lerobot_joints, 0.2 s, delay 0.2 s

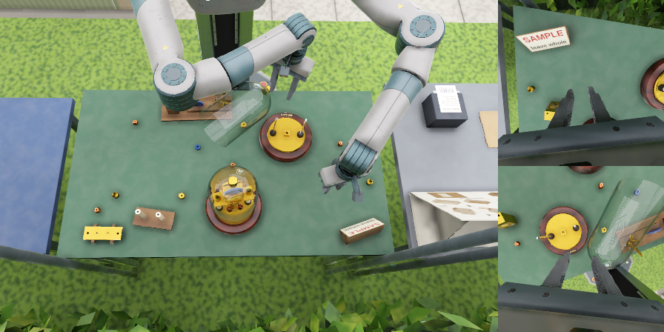R joints 89 -5 -89 110 -92 97 -28, 401 134 195, 6 -7 -100, -60 -80 2, 50. L joints 96 32 -111 76 99 -74 51, 720 246 128, 0 0 -100, 16 -99 0, 33. Torso joints 737. Base. Camera 987 -85 1189, -33 8 -94, 14 99 3
{"right_j1.pos": 88.8, "right_j2.pos": -5.2, "right_j3.pos": -88.6, "right_j4.pos": 110.0, "right_j5.pos": -92.3, "right_j6.pos": 96.9, "right_j7.pos": -27.9, "right_grip.pos": 39, "left_j1.pos": 95.7, "left_j2.pos": 31.6, "left_j3.pos": -110.9, "left_j4.pos": 75.8, "left_j5.pos": 99.1, "left_j6.pos": -73.6, "left_j7.pos": 51.2, "left_grip.pos": 26, "t1.pos": 737.1, "forward.pos": 0.0, "left.pos": 0.0, "turn_left.pos": 0.0}

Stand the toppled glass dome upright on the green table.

{"right_j1.pos": 88.3, "right_j2.pos": -15.2, "right_j3.pos": -95.2, "right_j4.pos": 117.1, "right_j5.pos": -92.8, "right_j6.pos": 97.7, "right_j7.pos": 3.2, "right_grip.pos": 39, "left_j1.pos": 95.5, "left_j2.pos": 31.4, "left_j3.pos": -110.9, "left_j4.pos": 75.7, "left_j5.pos": 99.0, "left_j6.pos": -73.5, "left_j7.pos": 51.2, "left_grip.pos": 26, "t1.pos": 738.0, "forward.pos": 0.0, "left.pos": -0.1, "turn_left.pos": 0.0}
